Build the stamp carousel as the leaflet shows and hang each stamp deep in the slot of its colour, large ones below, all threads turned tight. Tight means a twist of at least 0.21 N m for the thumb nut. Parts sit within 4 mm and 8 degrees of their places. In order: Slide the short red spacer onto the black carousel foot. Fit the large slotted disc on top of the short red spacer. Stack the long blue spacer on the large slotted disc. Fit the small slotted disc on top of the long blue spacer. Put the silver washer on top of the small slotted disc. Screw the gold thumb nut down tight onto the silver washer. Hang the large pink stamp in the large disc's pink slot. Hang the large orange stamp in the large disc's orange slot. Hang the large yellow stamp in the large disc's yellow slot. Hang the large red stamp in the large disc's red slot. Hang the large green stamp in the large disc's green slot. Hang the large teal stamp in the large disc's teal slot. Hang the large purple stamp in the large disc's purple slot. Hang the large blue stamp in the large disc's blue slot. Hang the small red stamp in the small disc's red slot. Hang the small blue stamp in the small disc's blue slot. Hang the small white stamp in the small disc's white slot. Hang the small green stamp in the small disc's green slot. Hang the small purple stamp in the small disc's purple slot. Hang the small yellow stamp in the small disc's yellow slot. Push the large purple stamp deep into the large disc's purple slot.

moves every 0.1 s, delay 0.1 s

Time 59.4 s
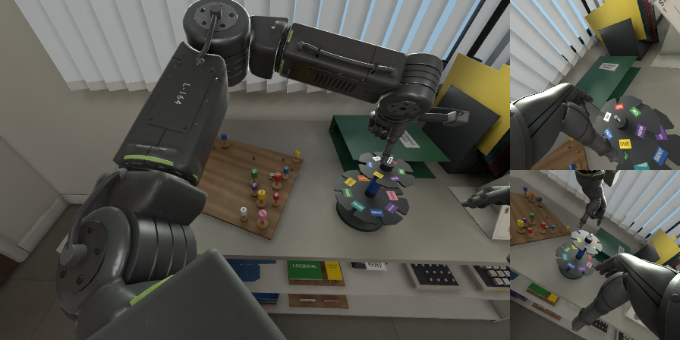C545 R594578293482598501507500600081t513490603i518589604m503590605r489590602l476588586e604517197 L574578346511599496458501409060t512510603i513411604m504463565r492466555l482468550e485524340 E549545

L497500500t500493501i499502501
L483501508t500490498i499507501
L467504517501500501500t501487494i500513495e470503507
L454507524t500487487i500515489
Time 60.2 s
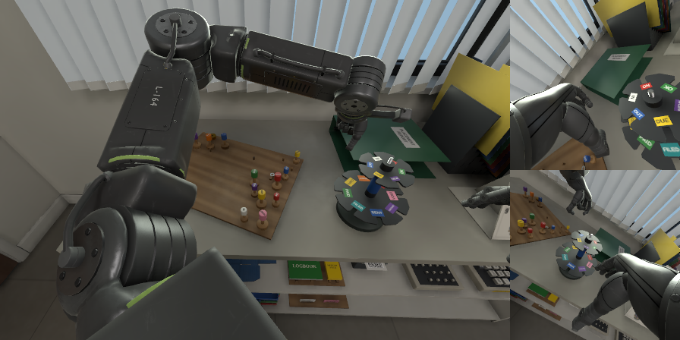C545 R594578293482598501507500600081t513490603i518589604m503590605r489590602l476588586e604517197 L557582356509600497458502409026t513487591i513434592m506463563r492466555l482468550e469528343 E549545

L446517528501500502500i501505500
L446518528501500502500i501504500
L446518527501500502500t500501500i500502500
L447521527502500502500t501500500
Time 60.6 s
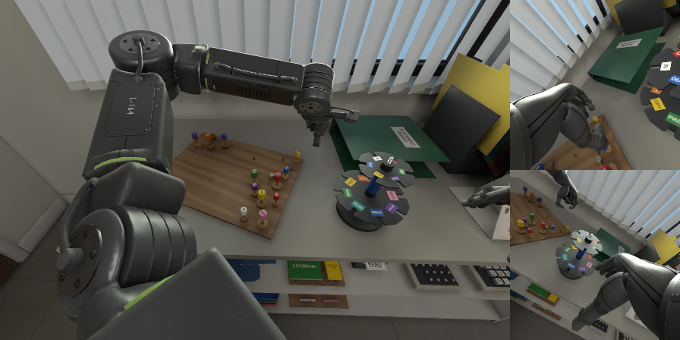C545 R594578293482598501507500600081t513490603i518589604m503590605r489590602l476588586e604517197 L540588365507600498457502410016t514481590i514441592m506463563r492466555l482468550e453535344 E549545

L449525526502500503500t500499500
L454531524t500498499i500504499m500500499r500500499
L459537521501500503500t500498500i500501500r500499500e468531491
L466545517501500502500t500498499i500502499e476527492
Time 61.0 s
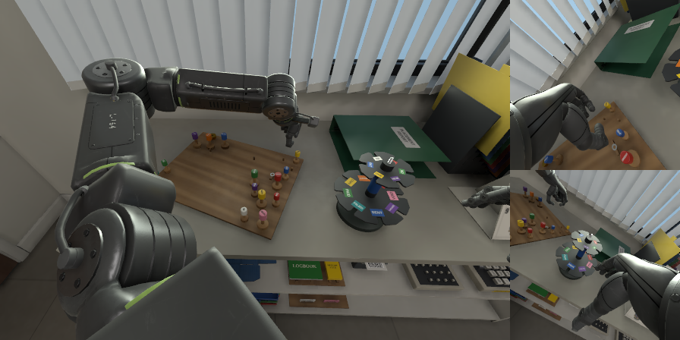C545 R594578293482598501507500600081t513490603i518589604m503590605r489590602l476588586e604517197 L525596373505600500457502410014t514480590i514444591m506463562r492466555l482468550e438544341 E549545

L472551514501500502500t500499500i500498500r500500501
L479554510502500502500
L485555506t500500501
L490550503502501502500
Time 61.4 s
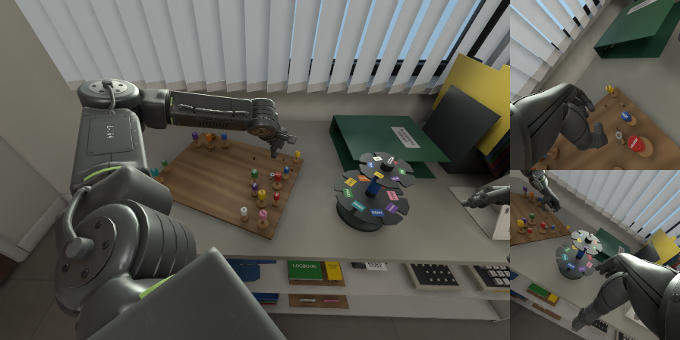C545 R594578293482598501507500600081t513490603i518589604m503590605r489590602l476588586e604517197 L517611378503600501457502410013t514479590i514443591m506463562r492466556l482468550e432551339 E549545

L494544501
L497534499
L498526499
Re500500501 L499517499e505507502
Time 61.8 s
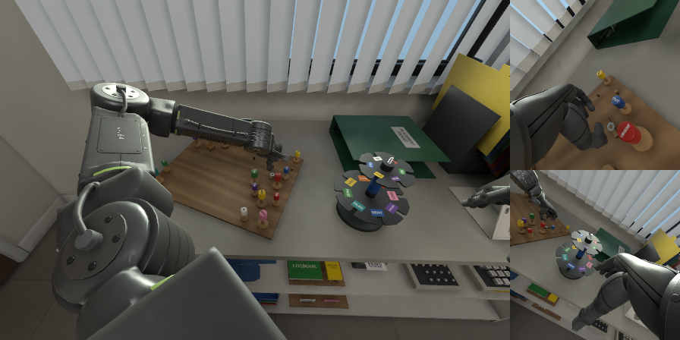C545 R594578293482598501507500600081t513490603i518589604m503590605r489590602l476588586e604517197 L515625379501600502456502410013t514478591i514443591m506463562r492466556l482468550e434554340 E549545

L500510499e504507501
hold
hold
hold
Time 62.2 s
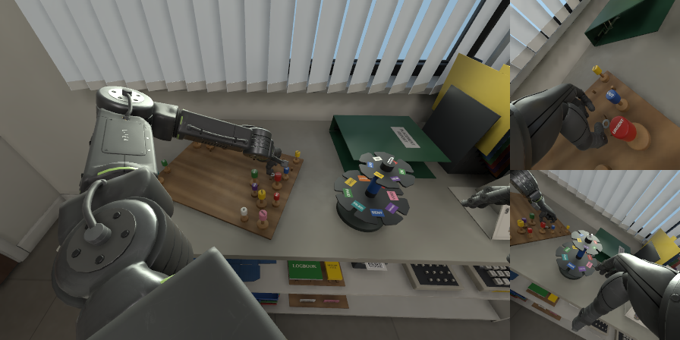C545 R594578293482598501507500600081t513490603i518589604m503590605r489590602l476588586e604517197 L515629379501600502456502410013t514478591i514443591m506463562r492466556l482468550e435556340 E549545

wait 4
L500499498
hold
hold
hold
L499505498500496500500
L499512498500492500500
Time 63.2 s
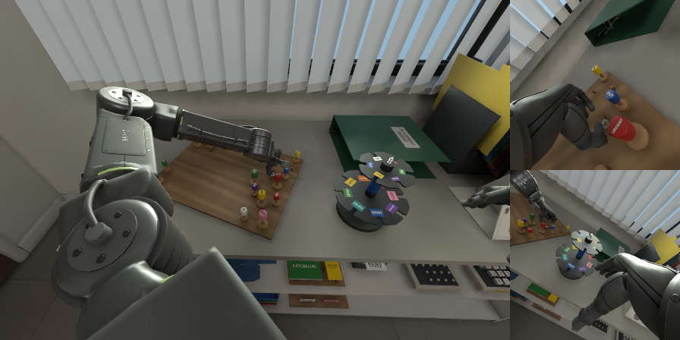C545 R594578293482598501507500600081t513490603i518589604m503590605r489590602l476588586e604517197 L515629378502600502456503410013t514478591i514443591m506463562r492466556l482468550e435556340 E549545

L499515498
L500515499
L500512499
L500510498
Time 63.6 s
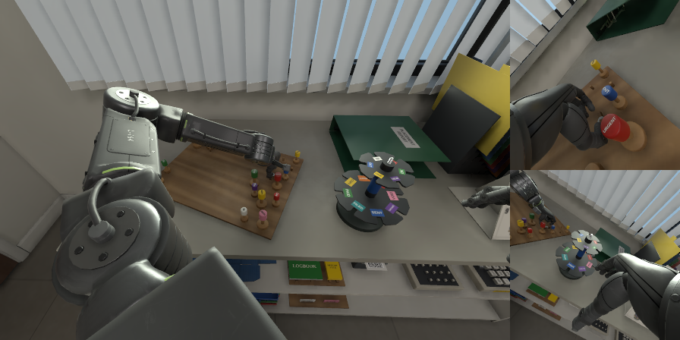C545 R594578293482598501507500600081t513490603i518589604m503590605r489590602l476588586e604517197 L514633378501600502462502408013t514478591i514443591m506463562r492466556l482468550e437557341 E549545

L500507498
L500505499
hold
hold
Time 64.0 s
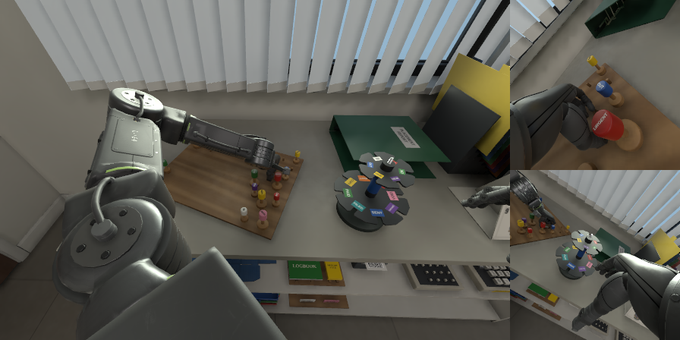C545 R594578293482598501507500600081t513490603i518589604m503590605r489590602l476588586e604517197 L514636378501600502462502407013t514478591i514443591m506463562r492466556l482468550e438558342 E549545

L499500499
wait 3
Lt500497500i500502500
Lt500495500i500504500
Li500504500
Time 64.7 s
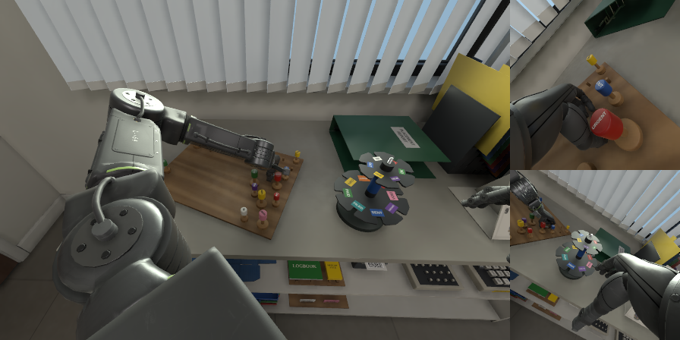C545 R594578293482598501507500600081t513490603i518589604m503590605r489590602l476588586e604517197 L514636378501600502462502407011t514477590i514443591m506463562r492466556l482468550e438558342 E549545

Li500504500
Li500504500
Lt500499500i500504500
Lt500498500i500505500
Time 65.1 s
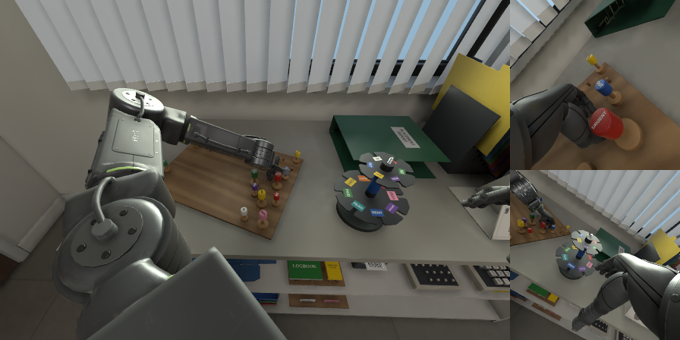C545 R594578293482598501507500600081t513490603i518589604m503590605r489590602l476588586e604517197 L514636378501600502462502407005t514473590i515448591m506463562r492466556l482468550e438558342 E549545

Lt500502500i500501500
Lt501499499i501502499r500500499
Lt501496498i501504498m500500497r500500497l501500498
Lt501496498i501504498
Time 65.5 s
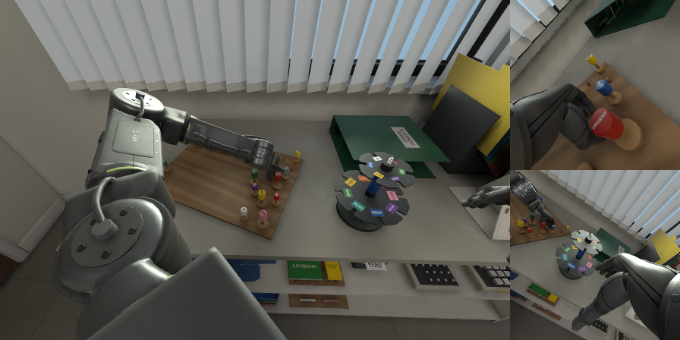C545 R594578293482598501507500600081t513490603i518589604m503590605r489590602l476588586e604517197 L514636378501600502462502407005t514474590i515450591m506463562r492466555l482468550e438558342 E549545

L500500499t500495498i500505498
Lm500500497r500500498l501500498
Lr500500498
Lt501495498i501505498m500500497r500500498l500500498
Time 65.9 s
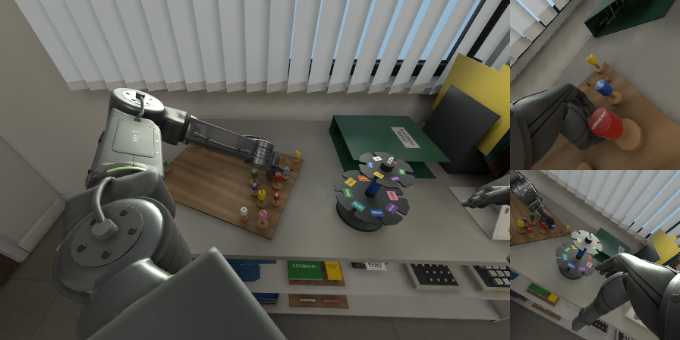C545 R594578293482598501507500600081t513490603i518589604m503590605r489590602l476588586e604517197 L514636378501600502462502407005t514474590i515450591m506463558r492466552l483468547e439558342 E549545

hold
Lm500500498r500500498l500500498
hold
Lm500500498r500500498l500499498
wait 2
L500497499m500499499r500499499l500499499
L500494499
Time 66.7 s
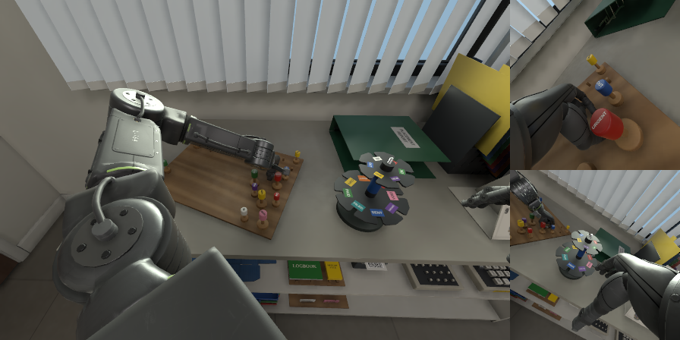C545 R594578293482598501507500600081t513490603i518589604m503590605r489590602l476588586e604517197 L514636378501600502462502407005t514474590i515450592m506463554r492467549l482467544e439558342 E549545

L500489499
L499484499t500497499i500504498r500499499l500499500
L499480499t500498499i500503499m500501502r499499500l500500501
L500478498r500499502l500500502
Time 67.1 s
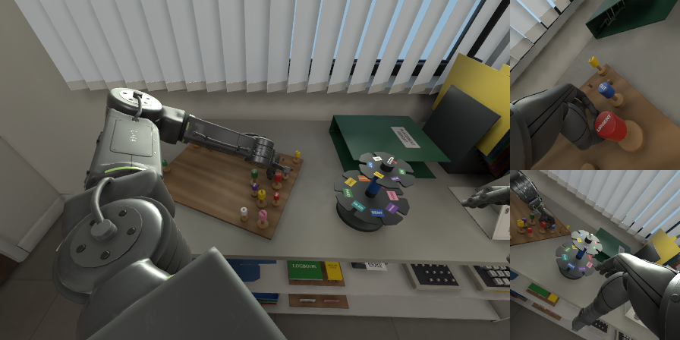C545 R594578293482598501507501600081t513490603i518589604m503590605r489590602l476588586e604517197 L514634378501600502462502407005t515474590i515450592m506462553r492465548l482466543e437557342 E549545

L500479499m500501503r500500502
L500481499t500497499r500500502l501500502
L500487499
L500492498500499501500
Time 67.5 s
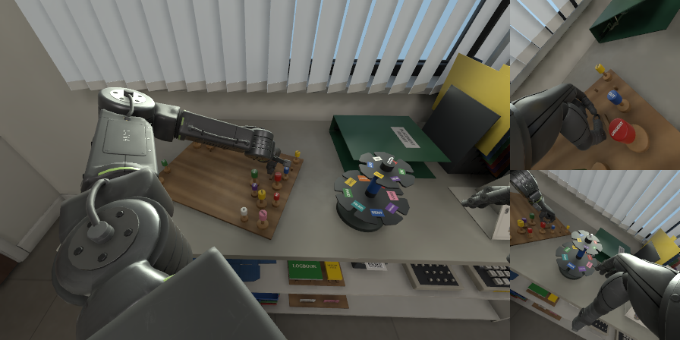C545 R594578293482598501507500600081t513490603i518589604m503590605r489590602l476588586e604517197 L514628378501600502462503407005t515474590i515450592m506463556r492465550l482466545e435556341 E549545

hold
L500498499
L500499499500500500500
hold
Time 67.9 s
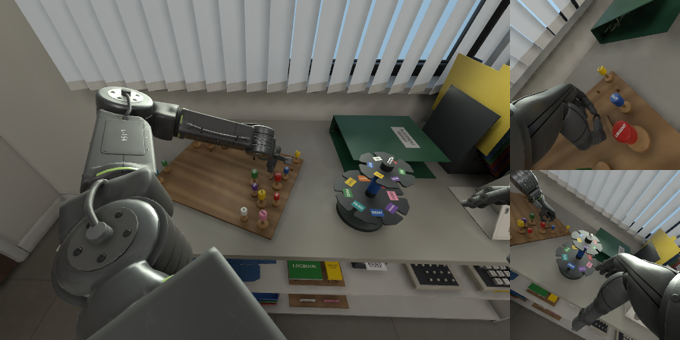C545 R594578293482598501507500600081t513490603i518589604m503590605r489590602l476588586e604517197 L514626378501600502463502407005t514474590i515450592m506463556r492465550l482466546e435556341 E549545

hold
L503479497500506500500
L508459495500512500500
L517444490501517500500
L525442484500520500500
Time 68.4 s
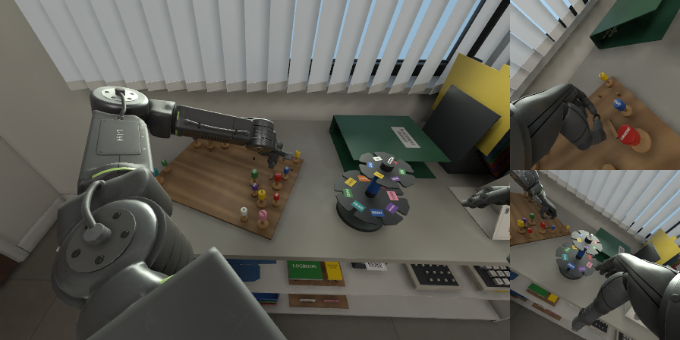C545 R594578293482598501507501600081t513490603i518589604m503590605r489590602l476588586e604517197 L515620378501600502457502410005t514474590i515450592m506463556r492465550l482466546e434555340 E549545

L535447479500520500500
L543454475500521500500t500497499i500502499e521483509
L548461473500520500500t500499501i500501501m500500506r500501505l500502504
L537473478500515500500t500497501i500504501
